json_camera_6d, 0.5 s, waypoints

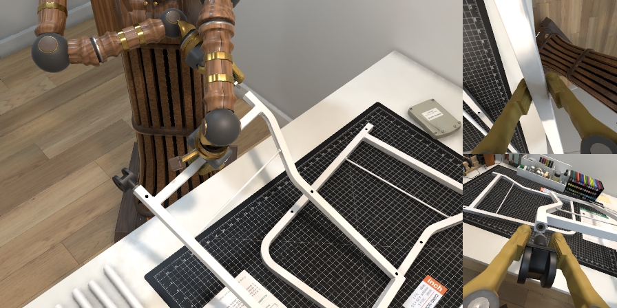R 4 -179 1282, 71 70 -7, -63 59 -51, 26. L -71 21 1166, -25 34 91, -73 -68 5, 17. Camera 1878, 1 -65 -76
{"right": {"position": [0.004, -0.179, 1.282], "rotation": [0.317, -0.409, -0.856, -0.627, 0.587, -0.512], "gripper": 0.026}, "left": {"position": [-0.071, 0.021, 1.166], "rotation": [-0.637, 0.649, -0.417, -0.729, -0.682, 0.053], "gripper": 0.017}}

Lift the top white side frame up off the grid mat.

{"right": {"position": [0.008, -0.174, 1.281], "rotation": [0.316, -0.410, -0.856, -0.627, 0.587, -0.512], "gripper": 0.000}, "left": {"position": [-0.072, 0.018, 1.166], "rotation": [-0.636, 0.652, -0.413, -0.729, -0.682, 0.047], "gripper": 0.000}}
